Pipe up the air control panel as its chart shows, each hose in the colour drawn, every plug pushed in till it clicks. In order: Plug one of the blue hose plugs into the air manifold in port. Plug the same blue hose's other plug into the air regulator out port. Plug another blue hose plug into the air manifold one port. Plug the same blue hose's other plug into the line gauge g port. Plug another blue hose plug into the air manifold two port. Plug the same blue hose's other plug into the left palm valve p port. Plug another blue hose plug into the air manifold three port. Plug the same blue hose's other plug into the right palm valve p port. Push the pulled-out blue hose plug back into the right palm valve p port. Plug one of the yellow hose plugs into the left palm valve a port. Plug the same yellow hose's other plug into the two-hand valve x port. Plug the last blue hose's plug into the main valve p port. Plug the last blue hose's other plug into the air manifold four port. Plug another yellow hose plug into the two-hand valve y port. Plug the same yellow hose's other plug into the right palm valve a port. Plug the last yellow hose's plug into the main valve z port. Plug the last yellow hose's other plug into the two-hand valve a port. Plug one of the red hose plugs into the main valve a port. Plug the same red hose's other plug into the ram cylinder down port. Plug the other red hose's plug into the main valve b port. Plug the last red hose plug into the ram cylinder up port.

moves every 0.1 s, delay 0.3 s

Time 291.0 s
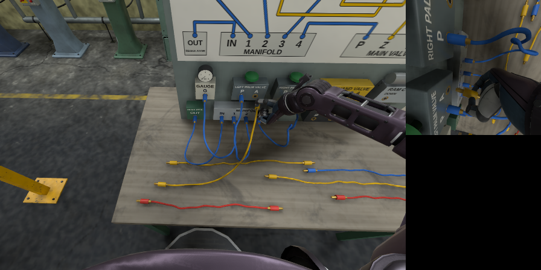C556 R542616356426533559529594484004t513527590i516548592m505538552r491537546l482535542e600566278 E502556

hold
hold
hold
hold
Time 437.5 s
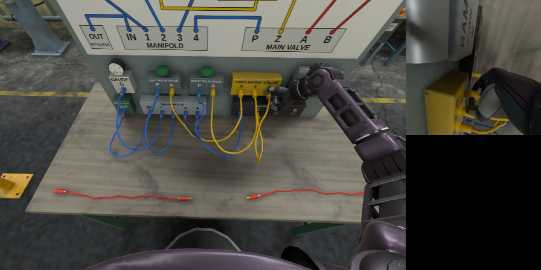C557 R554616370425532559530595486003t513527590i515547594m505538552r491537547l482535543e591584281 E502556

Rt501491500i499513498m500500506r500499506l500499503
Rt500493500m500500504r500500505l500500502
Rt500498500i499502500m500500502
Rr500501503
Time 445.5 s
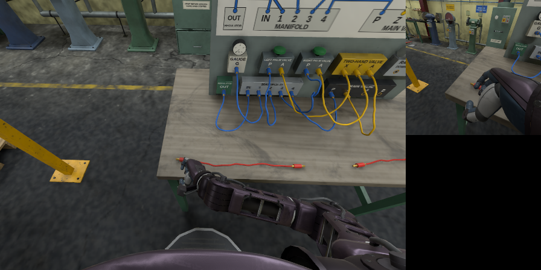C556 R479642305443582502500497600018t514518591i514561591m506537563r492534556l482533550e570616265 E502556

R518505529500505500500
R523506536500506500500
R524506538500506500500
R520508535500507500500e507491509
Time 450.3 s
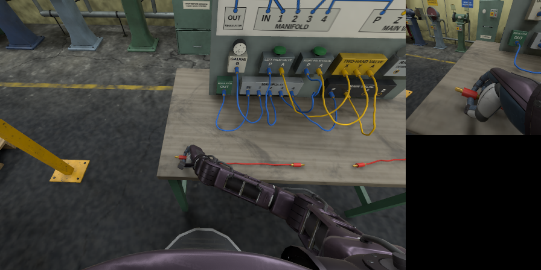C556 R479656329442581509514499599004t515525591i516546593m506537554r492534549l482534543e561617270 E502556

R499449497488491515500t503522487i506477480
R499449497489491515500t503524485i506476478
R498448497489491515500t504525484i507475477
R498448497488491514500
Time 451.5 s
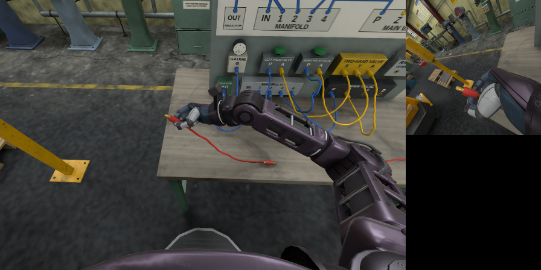C556 R477594323414530458471539587003t515527590i515546593m506538552r492536547l482535543e579590289 E502556

R498449497489491515500
R498449497488492515500t502522487
R497449496488492515500
R498452496489492514500
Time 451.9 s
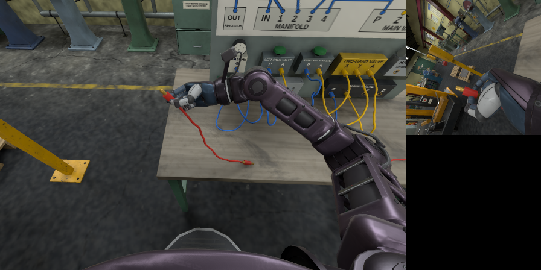C556 R477573322416505446454545576003t515527590i515547593m506538552r492536547l482535543e577587292 E502556

R498469497493495509500
Rt504523486
R499498499t504521487i507474478r499501499
Rt503517491i506478483l500500499
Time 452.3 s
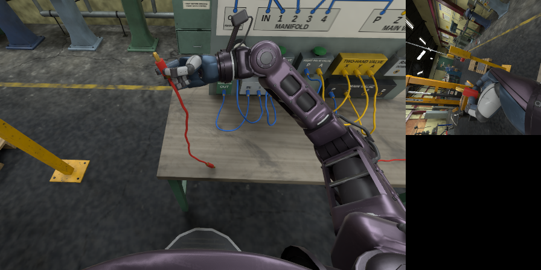C556 R477552321424480438437545563003t514527590i515547593m506538552r492536547l482535543e571585297 E502556

Rt501512494i504481487m500500499l500501499
Rt501510496i504483489
Rt501511495
R498500498m500500501l500499500
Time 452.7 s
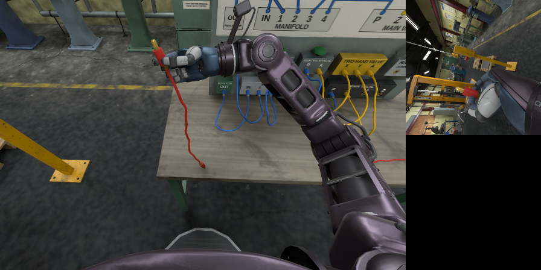C556 R477549321426476437434544561003t515527589i515547594m506538552r491536547l482535543e570585297 E502556

hold
hold
hold
hold
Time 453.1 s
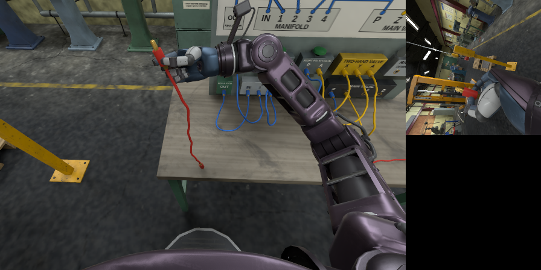C556 R477549320426476438434544561004t515526590i515547594m506538552r491536546l481536542e570585297 E502556

B501497500
B503491500
B505483500
B506475499
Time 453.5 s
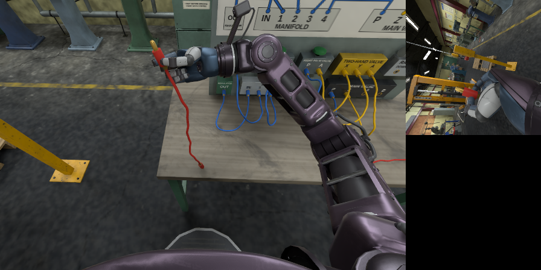C556 R477549320426476438434544561004t515526590i515547594m506538552r491536546l481535542e570585297 E502556

B508468499
B510463499
B512456500
B514451499
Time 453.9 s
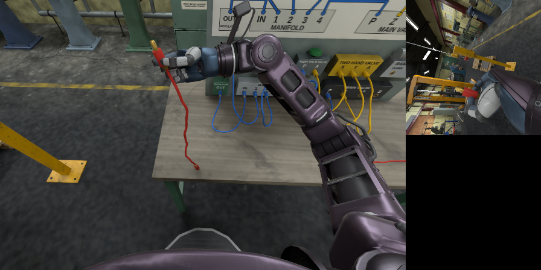C556 R477549320426476438434544561004t515526590i515547594m506538552r491536546l481535542e571585297 E502556

B515446499
B516443499
B516439499
B517437499
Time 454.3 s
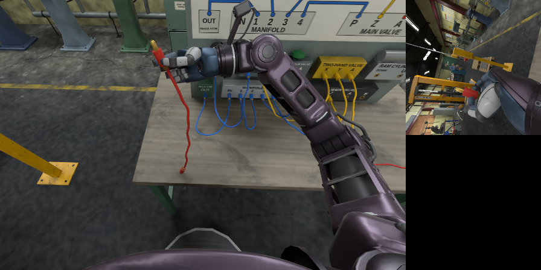C556 R477549320426476438434544561004t515526590i515547594m506538552r491536546l481535542e571585297 E502556

B518435499
B518434499
B518434499
B518435499
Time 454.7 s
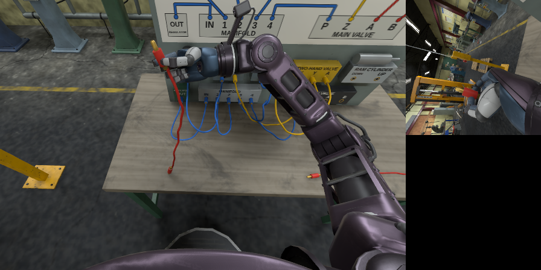C556 R477549320426476438434544561004t515526590i515547594m506538552r491536546l481535542e570585297 E502556

B518436499
B516440499
B515443499
R497499498 B515446499
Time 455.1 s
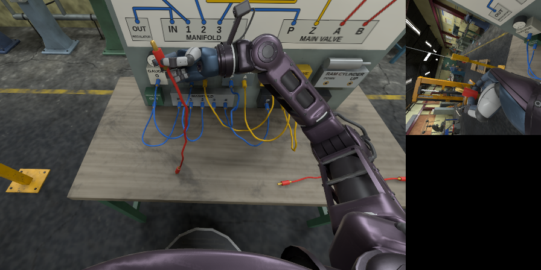C556 R477549320426476438434544561004t515526590i515547594m506538552r491536546l481535542e570585297 E502556

B514451499
B512457499
B510462499
B508469499
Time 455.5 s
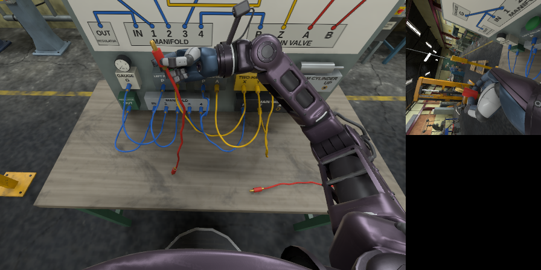C556 R476549320426476438434544561004t515526590i515547594m506538552r491536546l481535542e570585297 E502556

B506475500
B505482500
B503490500
hold
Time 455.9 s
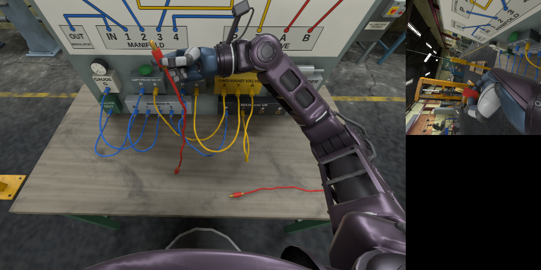C556 R476549320426475438434544561004t515526590i515547594m506538552r491536546l481535542e569585297 E502556

hold
hold
hold
hold
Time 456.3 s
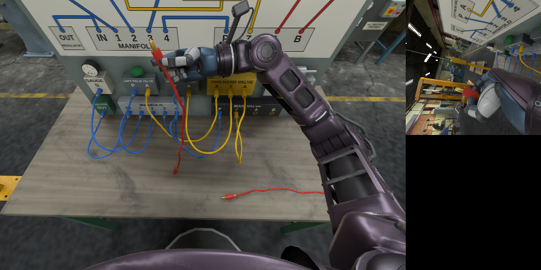C557 R476549320426475438434544561004t515526590i515547594m506538552r491536546l481535542e569585297 E502556

hold
hold
hold
hold
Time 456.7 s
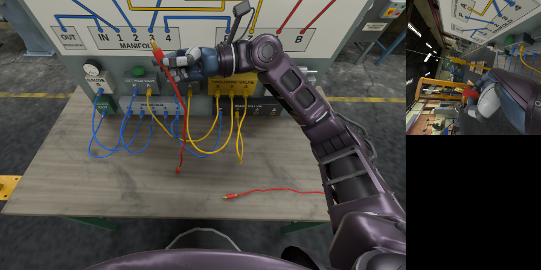C556 R477549320426476438434544561004t515526590i515547594m506538552r491536546l481535542e570585297 E502556

hold
hold
R498500479
R497500458500499500500
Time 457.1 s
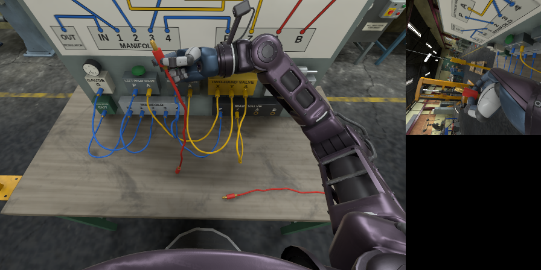C556 R477549320426476438434544561004t515526590i515547594m506538552r491536546l481535542e570585297 E502556

R497499446
R501500450t501513494i504482487
R519502476495503498500t502515493i505480485
R539504504489508497500t502518491i505478483
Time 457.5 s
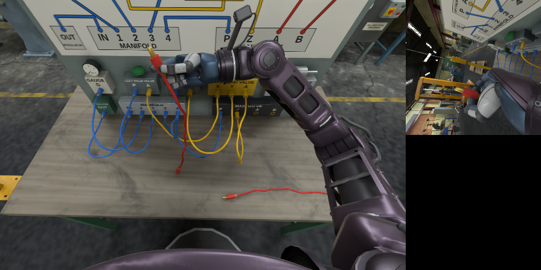C557 R476549313426476437434544561004t515526590i515547594m506538552r491536546l481535542e573586295 E502556

R552507521485511496500t503520489i506476480
R553511522485511496500t503522487i506475478
R551517521485511496500t504524485i507474475
R548523520485511496500
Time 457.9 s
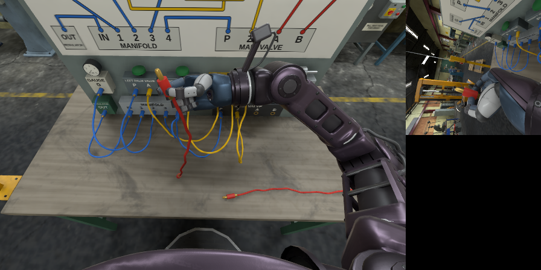C556 R484550303422473443438550561003t514526590i515546594m506538552r491536546l481535542e585585287 E502556

R546528519485512496500
R545532517485512496500
R543535515485512496500
R541537514485511496500
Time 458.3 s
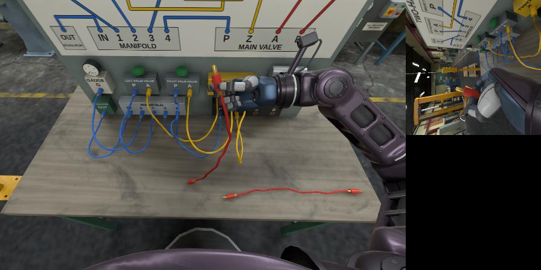C556 R504556312413467462450565558002t514527589i515547594m506538552r491536546l481535542e598583272 E502556

R539540513485512496500
R537542512485512496500
R534544511485512496500
R532546512486511496500
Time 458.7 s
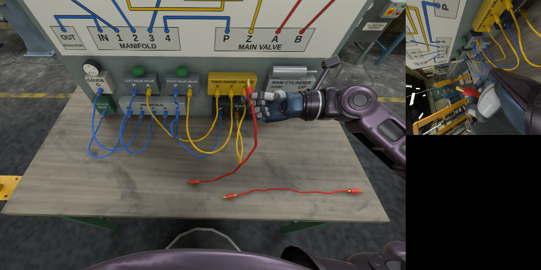C556 R522570319407466484463579550002t515528589i515547594m506538552r491536546l481535542e606579258 E502556

R530548513485511496500
R527549513485512496500
R524550515485512496500t503519489i506477478e498504501
R521550516485512495500t503520488i505481482e496508505
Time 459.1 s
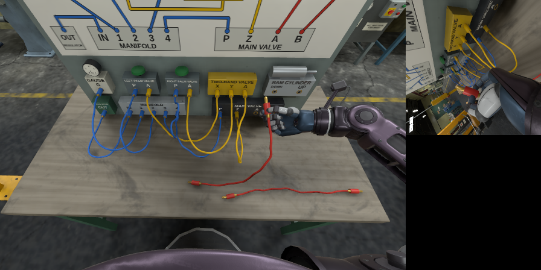C556 R536587325405470506474589538002t515528588i515547594m506538552r491536546l481535542e609577250 E502556

R518549519485512495500e493513510
R515549521485512495500i505481481e490517513
R511547524486511496500t504520486e487518518
R507546526486511496500
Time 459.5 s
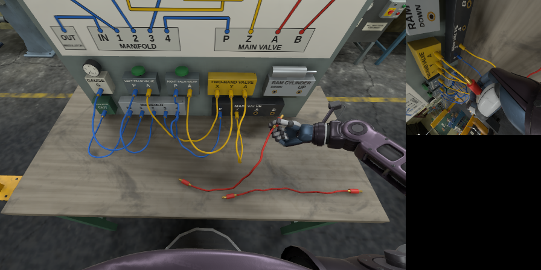C556 R547608331406478526484596522000t515533588i517538590m506538552r491536546l481535542e608579250 E502556

R503543528486511496500t504520486
R500539531487511496500
R496533533488510496500
R493526535490508497500
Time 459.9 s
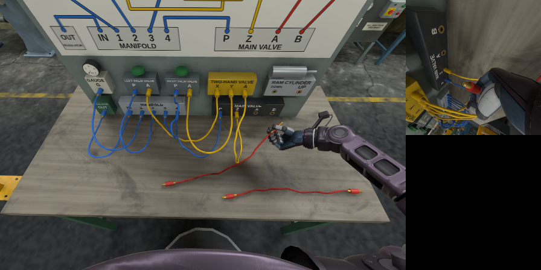C556 R552628341411490544491599504000t514533588i517538590m506538552r491536546l481535542e603587257 E502556

R492518534493506497500
R493511530496504498500
R496505519498503498500
R498501507
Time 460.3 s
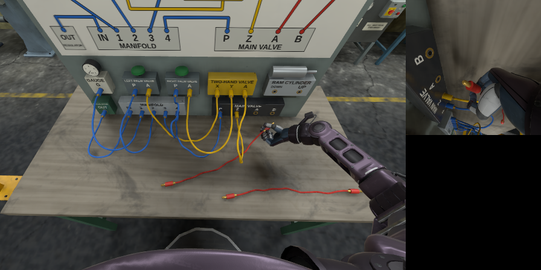C556 R552642354417501555494599488000t514533588i517538590m506538552r491536546l481535542e593593269 E502556

hold
R499499499500500500500
hold
R499499500
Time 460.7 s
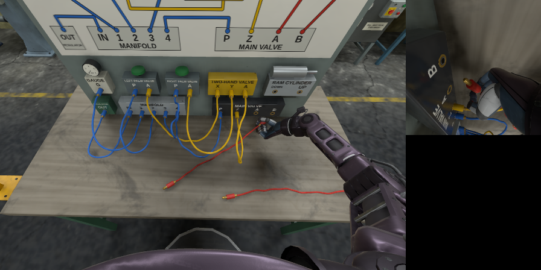C556 R550645363419505558496599485000t514533588i517538590m506538552r491536546l481535542e587594277 E502556

hold
hold
Rt505520486
hold
